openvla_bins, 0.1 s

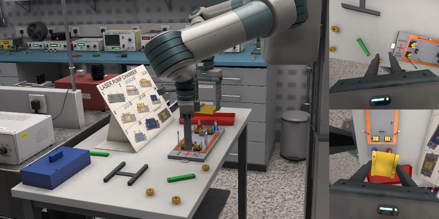R 185 -13 1798, 6 95 30, -87 -10 48, 89. L 83 122 1443, 6 95 30, 4 -30 95, 34. Base. Camera 633, -5 -95 -29

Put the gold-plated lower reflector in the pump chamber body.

122 131 110 128 124 127 160 123 136 115 128 118 125 68 128 128 128
